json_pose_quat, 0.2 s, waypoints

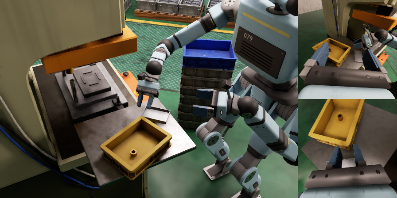R 730 -43 1117, 61 55 -57, 68 -74 1, 33. L 620 178 1255, 71 -70 -7, -70 -71 -6, 94. Camera 1164 782 1940, -37 -67 -65, -87 49 0
{"right": {"position": [0.730, -0.043, 1.117], "rotation": [0.165, -0.825, -0.323, -0.433], "gripper": 0.033}, "left": {"position": [0.620, 0.178, 1.255], "rotation": [0.238, 0.669, -0.295, 0.639], "gripper": 0.094}}

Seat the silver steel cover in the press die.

{"right": {"position": [0.682, -0.108, 1.097], "rotation": [0.176, -0.811, -0.317, -0.459]}, "left": {"position": [0.620, 0.179, 1.254]}}
